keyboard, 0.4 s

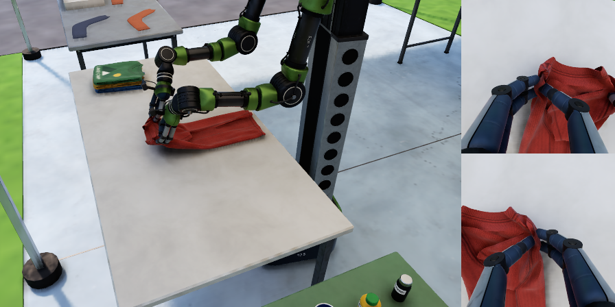R -305 835 1285, -35 90 -26, -43 9 90, 0, tips 0 -13 145, 12 4 147, -12 5 147. L -257 829 1129, -42 90 -7, -35 -9 93, 0, tips 0 9 145, 12 -6 147, -12 -5 147. Base. Camera 912, 0 62 78, 100 0 0

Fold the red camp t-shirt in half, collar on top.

R> d11 r23 w6 k4 j11 L> d13 r25 w4 k5 j12
